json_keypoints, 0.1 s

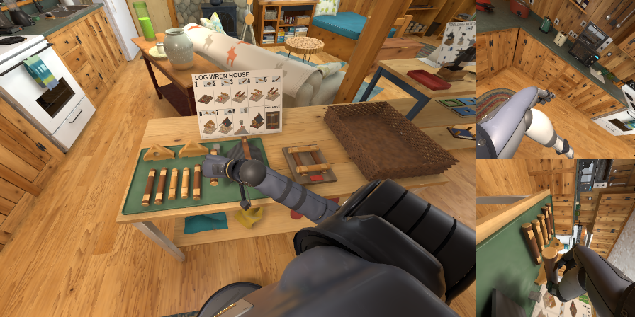R 518 -236 106, 69 -33 -64, 48 87 7, 10, tips 15 28 124, 15 64 125, 7 44 67, -10 40 60, -21 40 54. L 485 384 507, 89 -7 -45, 6 -96 28, 96, tips 15 12 123, 21 -106 124, 4 -106 125, -13 -107 122, -28 -104 102. Base. Head -36 48. Camera 134 -75 622, 53 -37 -76, -58 -81 -1
{"right": {"points": [434.3, -196.0, 182.3, 510.4, -249.1, 104.8, 525.0, -222.6, 106.8], "thumb": [15.3, 28.4, 124.0], "index": [15.1, 64.0, 125.2], "middle": [6.7, 43.6, 67.2], "ring": [-10.0, 40.2, 59.9], "little": [-21.3, 39.6, 54.3]}, "left": {"points": [378.1, 392.6, 560.3, 488.7, 328.5, 522.7, 481.3, 439.7, 490.4], "thumb": [15.0, 12.0, 123.1], "index": [21.1, -105.7, 124.2], "middle": [4.0, -106.2, 125.3], "ring": [-12.5, -106.9, 121.5], "little": [-28.1, -104.4, 102.2]}, "base": [0.0, 0.0, 0.000], "head": [-0.623, 0.839]}

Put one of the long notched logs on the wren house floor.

{"right": {"points": [423.1, -232.6, 219.3, 497.3, -282.3, 138.5, 507.0, -264.9, 139.2], "thumb": [16.8, 43.4, 119.3], "index": [17.5, 48.2, 120.2], "middle": [6.6, 43.5, 64.7], "ring": [-10.0, 41.3, 57.3], "little": [-21.1, 40.1, 52.6]}, "left": {"points": [378.0, 392.0, 560.8, 488.6, 328.1, 522.8, 481.1, 439.3, 490.8]}, "base": [0.2, 0.0, 0.000]}
